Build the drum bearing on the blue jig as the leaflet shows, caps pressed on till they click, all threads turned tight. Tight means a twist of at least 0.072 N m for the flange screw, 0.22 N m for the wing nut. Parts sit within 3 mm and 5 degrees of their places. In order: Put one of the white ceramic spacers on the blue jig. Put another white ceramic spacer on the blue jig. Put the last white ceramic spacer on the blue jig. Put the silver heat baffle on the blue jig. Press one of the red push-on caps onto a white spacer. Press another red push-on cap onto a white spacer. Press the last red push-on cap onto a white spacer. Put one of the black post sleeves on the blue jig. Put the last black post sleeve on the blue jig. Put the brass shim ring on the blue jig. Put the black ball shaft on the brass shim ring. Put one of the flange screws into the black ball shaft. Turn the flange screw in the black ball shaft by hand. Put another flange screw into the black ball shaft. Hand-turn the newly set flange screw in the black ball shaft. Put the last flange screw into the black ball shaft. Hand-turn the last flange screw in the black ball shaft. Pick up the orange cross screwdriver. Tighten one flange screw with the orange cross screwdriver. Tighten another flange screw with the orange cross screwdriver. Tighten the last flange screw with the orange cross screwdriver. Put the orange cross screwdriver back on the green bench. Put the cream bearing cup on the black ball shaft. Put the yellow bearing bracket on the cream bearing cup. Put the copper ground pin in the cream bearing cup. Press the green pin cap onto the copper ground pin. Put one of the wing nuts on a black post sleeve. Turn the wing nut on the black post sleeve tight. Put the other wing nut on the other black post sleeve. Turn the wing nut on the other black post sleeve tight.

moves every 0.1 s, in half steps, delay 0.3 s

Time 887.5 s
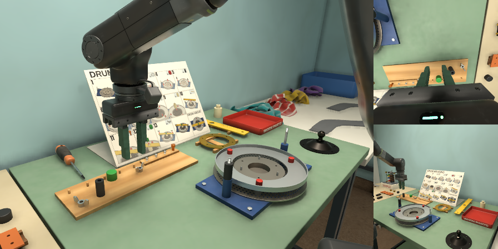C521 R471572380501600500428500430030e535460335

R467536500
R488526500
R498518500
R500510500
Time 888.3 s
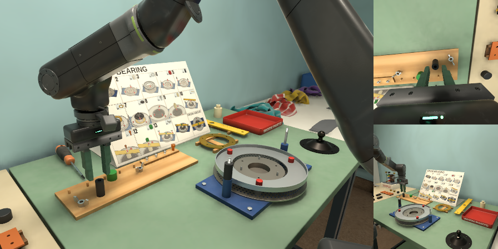C521 R453585380500600500428500430030e517474338

hold
R504498499
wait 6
R502514498
R502530498
R502534498
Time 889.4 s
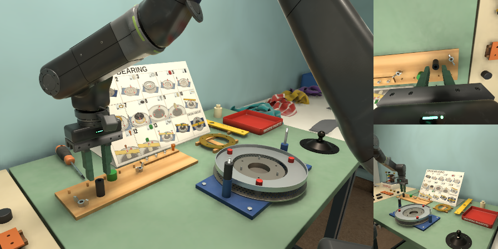C521 R453585380500600500428500430030e517474338

R502528500500500500470
R502514500
hold
hold
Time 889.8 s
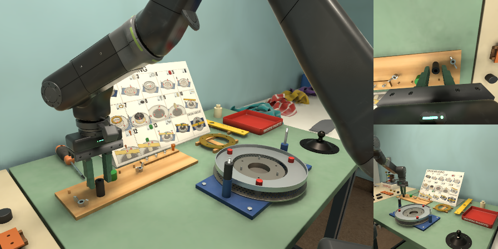C521 R453591380500600500428500430030e515476339

hold
hold
R504494499
R514474503
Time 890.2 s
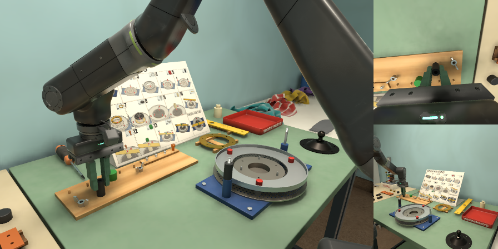C521 R453593380500600500428500430018e514477339

R531450510
R561436524
R589436535
R604442542
R608448541
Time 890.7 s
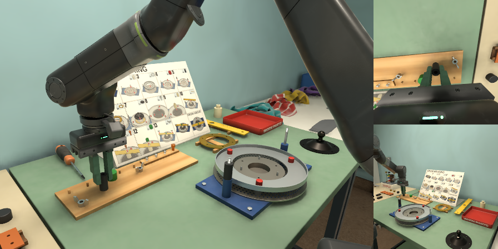C521 R456587381500600500428500430018e518474339

R610454543
R614458544
R614464544
R614466544
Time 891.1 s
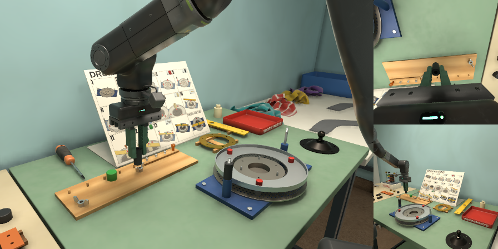C521 R477575389499600499428499430018e535462340

R615468547
R618470545
R618472545
R615474547
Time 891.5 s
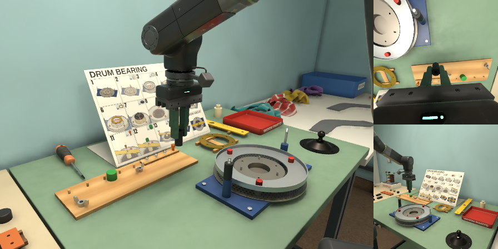C521 R502566399499600499428499430018e550455341

R615478547
R618482545
R619484547
R617486547
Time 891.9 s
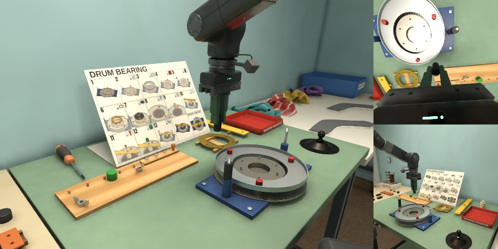C521 R527560410499600499428499430018e563451341

R617492547
R617498547
R608510543
R594522539
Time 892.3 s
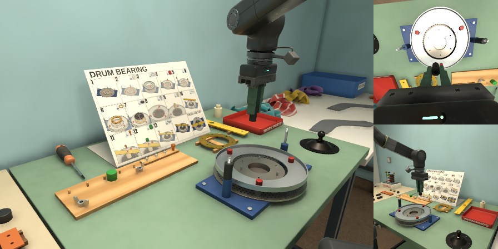C521 R553557420499600499428499430018e572450343

R562530526
R532534512
R512528502
R502516500
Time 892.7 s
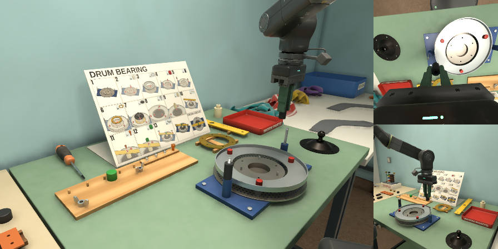C521 R576559429499600499428499430018e578452351

R498506500
hold
R500500498
hold
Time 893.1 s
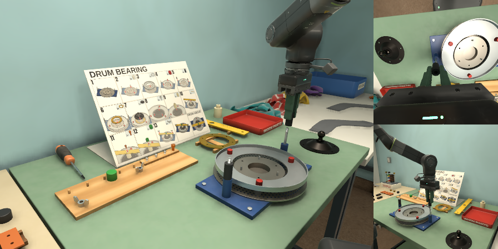C521 R581565431500600500428500430018e579454355

hold
hold
R498500498
R496500497
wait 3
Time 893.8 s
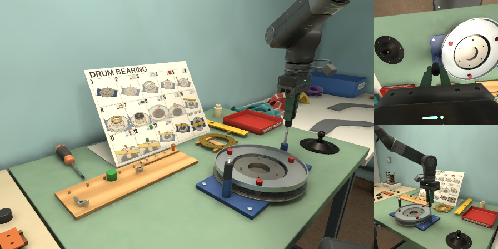C521 R580565431500600500428500430018e579454355

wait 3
R501500496
R501502496
R500508498
R500512498
R500508498
hold
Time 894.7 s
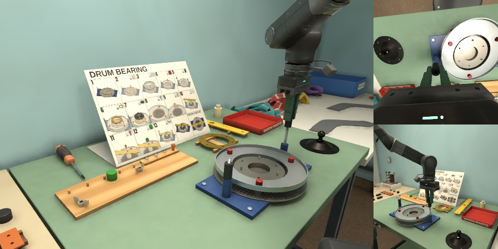C521 R580566431500600500428500430018e579454355

hold
R498516498
R498532498
R500540500
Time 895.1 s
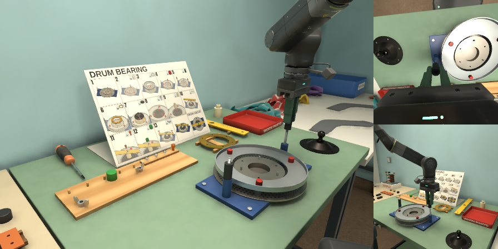C521 R580568431500600500428500430018e578454356

R500542498
R500538498
R498530498
R498516498
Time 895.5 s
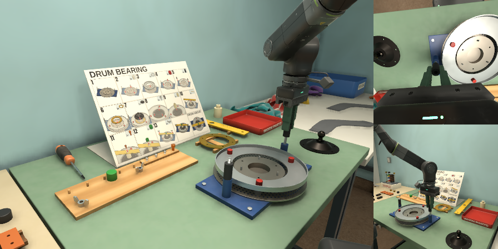C521 R580575431500600499428500430018e578456360

R500504498
hold
hold
hold
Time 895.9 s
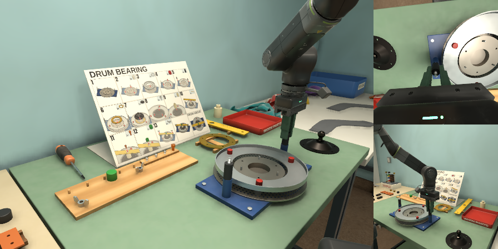C521 R580580431500600500428500430018e577458364

hold
hold
R500500498500500500510
R500500498500500500509
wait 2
R500486498
R500466498
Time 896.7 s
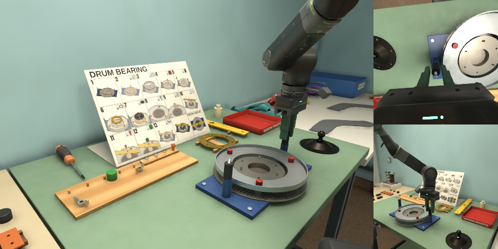C521 R580580431500600499428499430028e577458364

R489456504
R473464515
R447484533500500500528
R419500552
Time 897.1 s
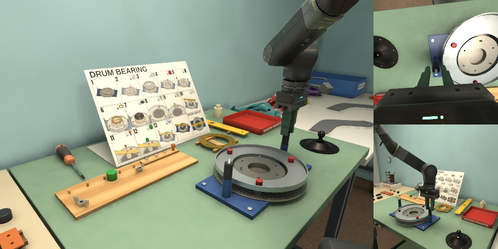C521 R580576431500600500428500430027e577457362

R400514562
R396524566
R396532564
R398538562
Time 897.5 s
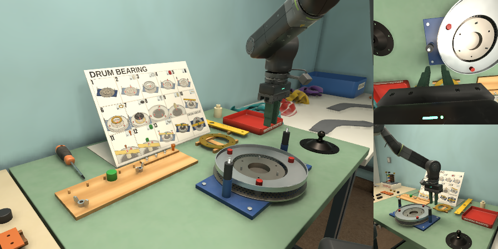C521 R566573440500600500428500430027e573459364

R407546558
R419552552
R439552539
R466546520
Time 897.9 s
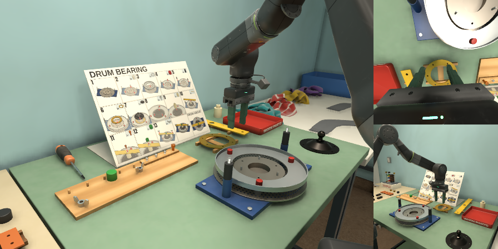C521 R544581455500600499428500430055e560470377

R487534506
R498520502
R502510500
R502502498
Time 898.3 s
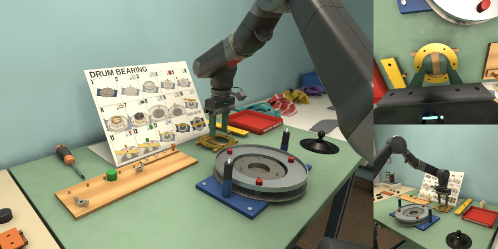C521 R532592462500600499428500430055e551482386

hold
hold
hold
hold
hold
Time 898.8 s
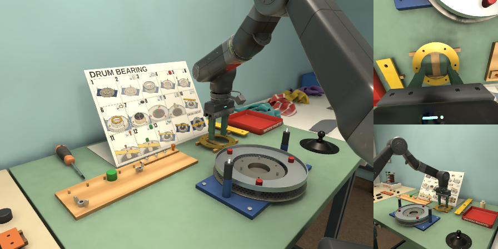C521 R532594462500600500428500430055e551484387

hold
R503498496
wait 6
R500512498
R500526498500500500511
R500520498
hold
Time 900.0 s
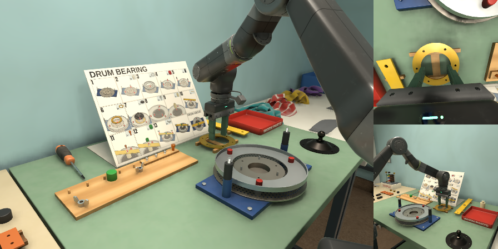C521 R532594462500600500428500430055e551484387

hold
hold
hold
R503494496
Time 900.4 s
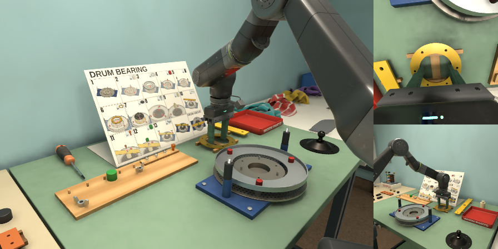C521 R532598462500600499428500430063e550486388

R504474491502502500500
R508452481502506500500
R519440453500512500500
R531440424500520500500
R537452403500524500500
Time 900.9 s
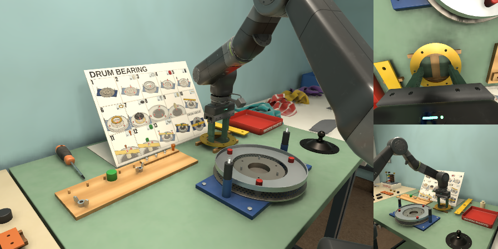C521 R533595461500600500427500431063e551484387

R540466396500526500500
R541480394500528500500
R541488392498528500500
R542496390498528500500
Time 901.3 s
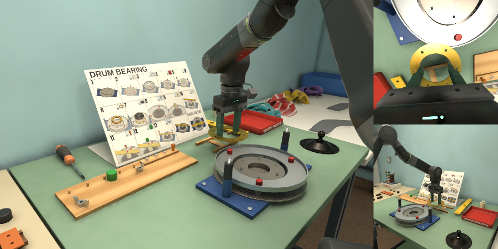C521 R539584444500600500418500443063e556470374

R543504394500528500500
R539512406500524500500
R532516421498520500500
R520520449498514500500
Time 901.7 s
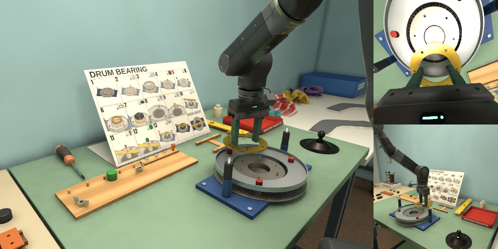C521 R548582421500600500407500462063e562458359

R509520473
R502518488
R501512494
R500506498
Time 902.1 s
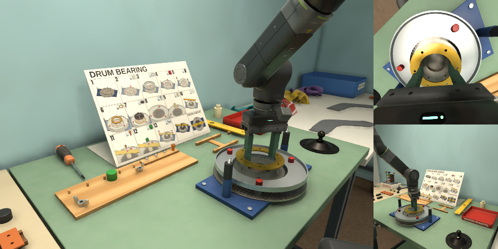C521 R554587406500600500403500475063e566454351

hold
hold
hold
hold
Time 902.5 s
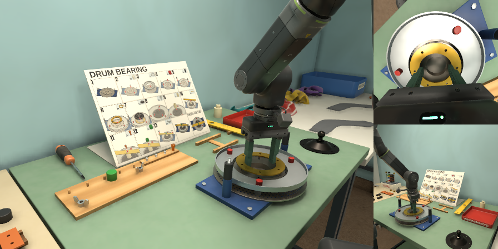C521 R554589406500600500403500475063e564455353

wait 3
R500500498
R500504498
R500506498
R498508498
R500508498
R500508498
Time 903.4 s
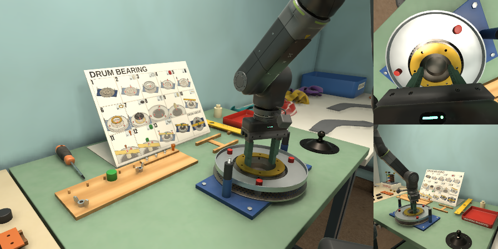C521 R554590406500600500403500475063e564455354

R500506498
R500504498
hold
hold
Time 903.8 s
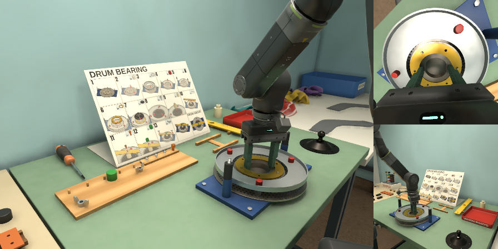C521 R554593406500600500403500475063e563456355

R500498498500502500500
R500496498
hold
R500496498500500500492
hold
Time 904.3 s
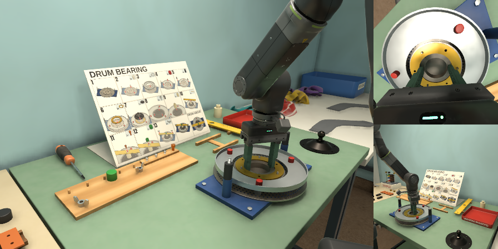C521 R554593406500600500403500476063e563457356

hold
hold
hold
hold
R500494498
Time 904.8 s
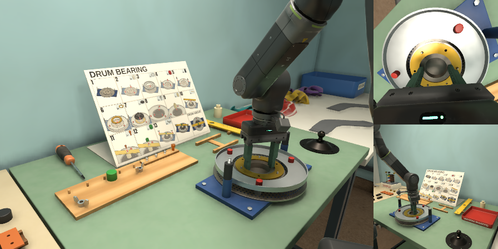C521 R554592406500600500403500476059e563457356

R506470501
R515444509
R538428526
R563422545500500500483
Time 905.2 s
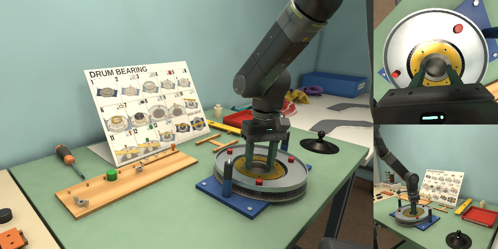C521 R554591406500600500403500476055e563456355

R578432560
R587448568
R592464573
R595474575
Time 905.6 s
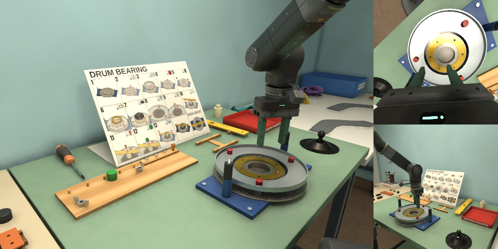C521 R564575414500600500403500476055e571452349

R597484576
R598490574
R598498574
R597504576
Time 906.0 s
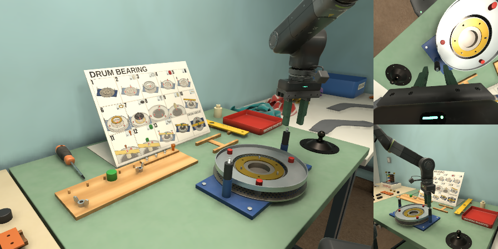C521 R585568430499600500403499476038e579453355

R595514575
R592524573
R583538565
R567548552
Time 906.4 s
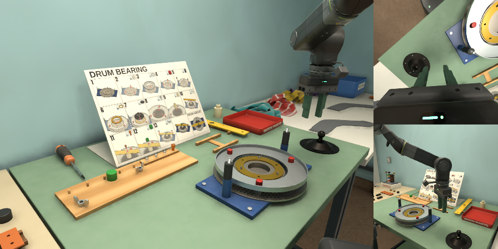C521 R606568447500600500403499476038e587460368

R541548532
R518540514
R504528503
R500516500
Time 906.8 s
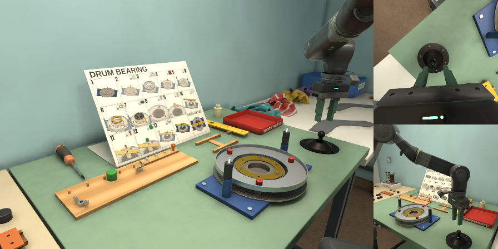C521 R624577460500600499403499476038e596471383

R498508500
hold
hold
R498498498
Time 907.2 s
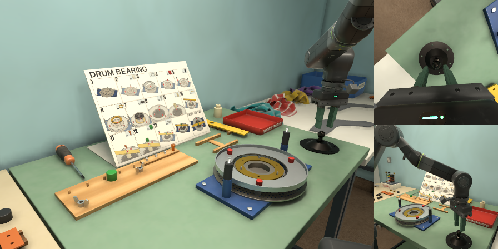C521 R625583461500600500403500476038e598475387

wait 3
R496498497
hold
hold
R498500500
hold
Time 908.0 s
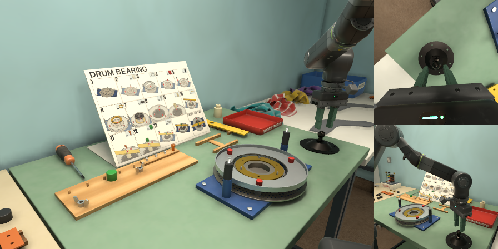C521 R625583461500600500403500476038e598475387

hold
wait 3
R500514498
R498532498
R498540498
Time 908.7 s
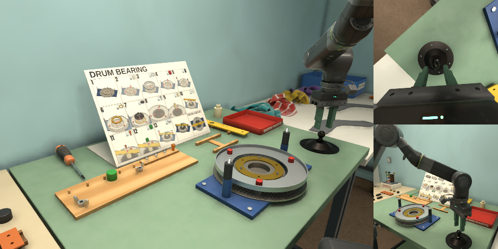C521 R624583461500600500403500476038e598475387

R498540498
R500536498
R500528498500500500462
R498516498
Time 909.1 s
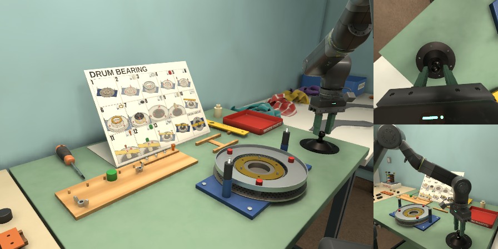C521 R624590461500600500403500476038e598478389

hold
hold
hold
hold
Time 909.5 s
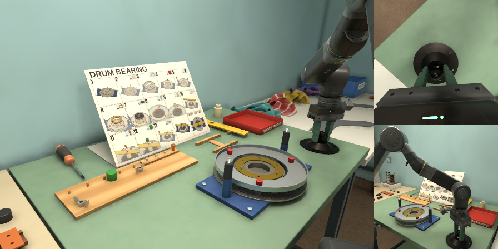C521 R624595461500600500403500476036e598481392

R498492498
R496468497
R491440492502498500500
R477412481502496500500
R459398468500494500500
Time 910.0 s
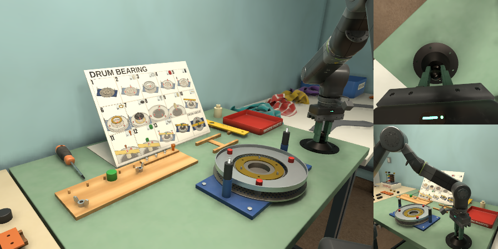C521 R624595461500600500403500476024e598481392

R440404452500492500500
R428420441500490500500
R419438434498488500500
R412450428498486500500
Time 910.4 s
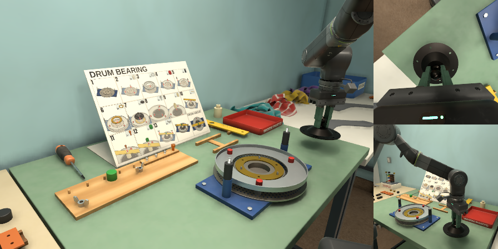C521 R619578457500600500404500473024e595471382

R406464425500486500500
R405474425500486500500
R405484423498486502500
R405494423500486502500
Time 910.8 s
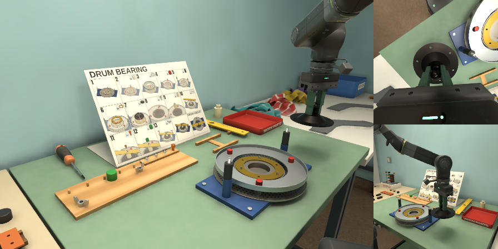C521 R602564444500600500407500465024e587458365

R405506423500486500500
R405518423500486500500
R408532425500486502500
R414546430500486502500
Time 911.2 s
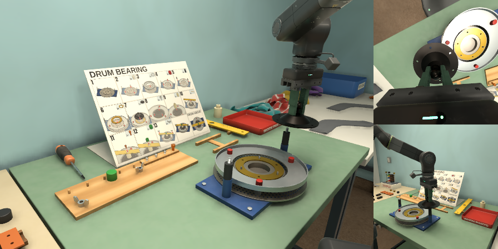C521 R581561427500600500411500455024e580451349

R429560444498490500500
R449570458498492500500
R472562476
R488544490
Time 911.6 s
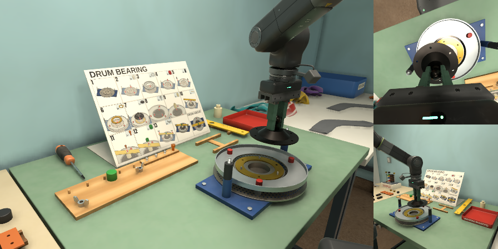C521 R561568411500600501416500446024e574449342

R497528495
R500516498
hold
hold
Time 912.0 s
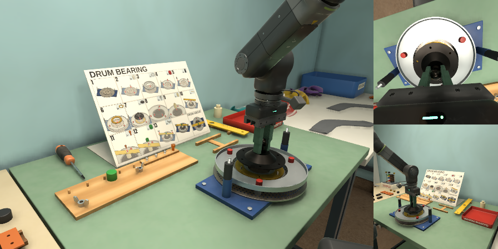C521 R554581406500600500418500443024e568452347

hold
hold
hold
hold
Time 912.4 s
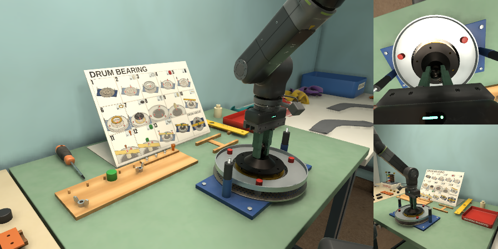C521 R554583406500600500418500443024e567453349

hold
R501498496
R501500496
R500504498
R500506498
R500506498
R500506498
R501506496
R501506496
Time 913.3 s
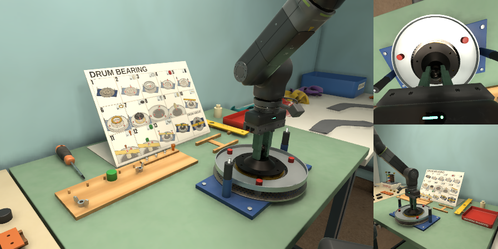C521 R554585406500600500418500443024e566453350

R500504498
hold
hold
hold
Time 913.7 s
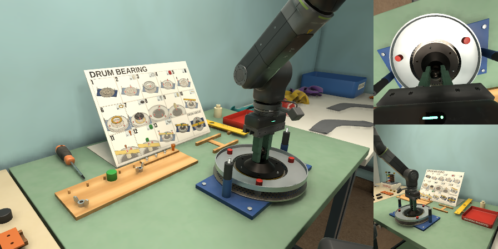C521 R554587406500600500418500443024e565454351

R498500498500500500510
R498500498500500500509
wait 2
R500494498
R500470498
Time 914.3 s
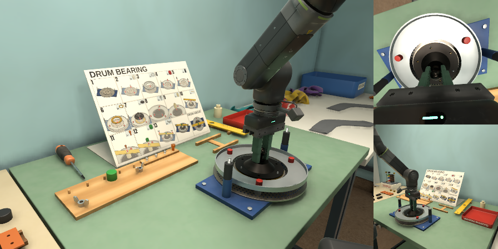C521 R554587406500600500418500443034e565454351

R500446498
R498434498
R491436502500498500500
R463452513500492500500
